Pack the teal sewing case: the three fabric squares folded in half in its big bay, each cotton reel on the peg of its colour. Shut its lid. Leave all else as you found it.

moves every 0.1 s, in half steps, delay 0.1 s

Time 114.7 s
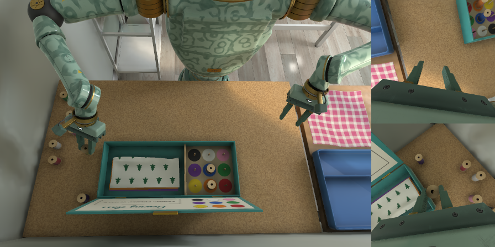C569 R429684294481585451407500536028e401627382 L599680323485593465408500540048e670624378

R606500472500482500500
R604500472500482500500
R606500472500480500500
R606500472499480498500
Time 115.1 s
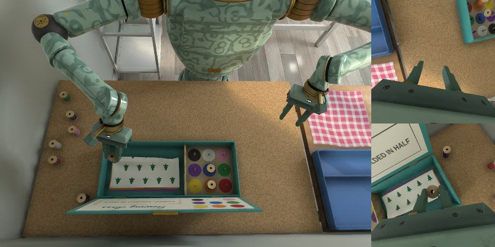C569 R452684287488585449403499522028e408630367 L599679323485593465408500540048e670624378

R606498472499482498500
R604498472500482500500e551502431
R604498472498482501500e556500434
R606498472498482499500e561502437
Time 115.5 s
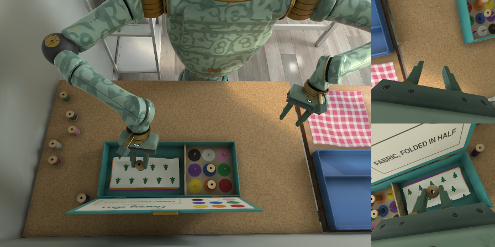C569 R475684281495585447400499509028e419631352 L599679323485593465408500540048e670624378

R604500472499482498500
R604500472500482500500
R602500473500482500500
R585504478498486501500
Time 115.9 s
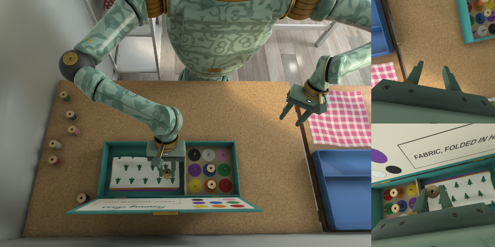C569 R498685275502585448400500496028e434632339 L599680323485593465408500540048e670624378

R566512483498492499500
R556516486499494498500
R554518486500494500500
R541520490
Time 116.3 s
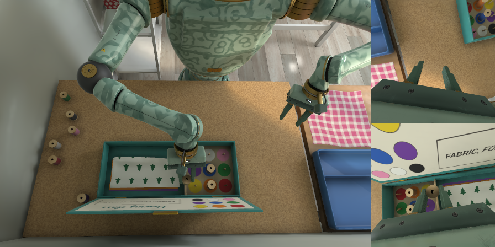C569 R512688271505585448400500490028e445635334 L599679323485593465408500540048e670624378

R527520494
R520518496499498498500
R515520496
R510520499e511504495
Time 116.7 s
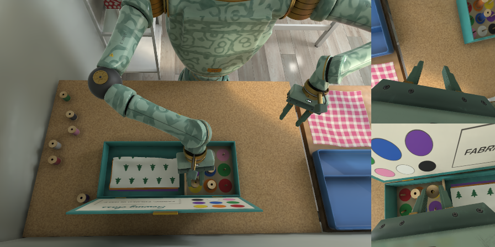C569 R517693270506585448401500489028e450638332 L599679323485593465409500540048e670624378

R504518501e507498496
R500516500e504498499
R498514501e504498499
R499510502
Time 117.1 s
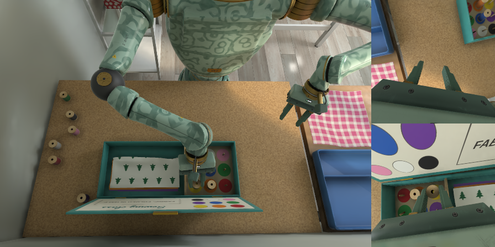C569 R517697270506585447401500489028e451637332 L599679323485593465408500540048e670624378

hold
hold
hold
R500502500
R500506500
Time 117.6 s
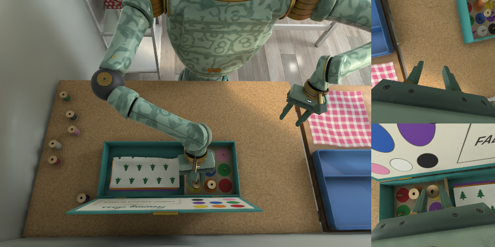C569 R517697270506585447401500489028e451638332 L599679323485593465408500540048e670624378

R501508502
R501508502
R500510500
R500510500
